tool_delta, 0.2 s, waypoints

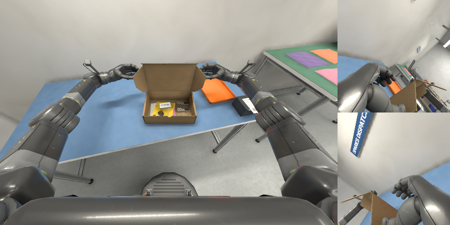R 197 365 539, -95 3 -30, -30 -9 95, 56, tips 15 11 124, 21 82 125, 4 83 125, -12 83 122, -27 85 109. L -190 365 537, 95 3 -30, -30 9 -95, 55, tips 15 -12 125, 21 -82 125, 4 -82 126, -12 -83 121, -28 -85 110. Base. Head 0 52. Camera 1391, 0 80 60, 100 0 0

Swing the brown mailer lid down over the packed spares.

R500512511503500499499t500501500i500500500r500500500l500500500 L501488512497500500501t500500500i500500500m500500500r500500500 B500500500
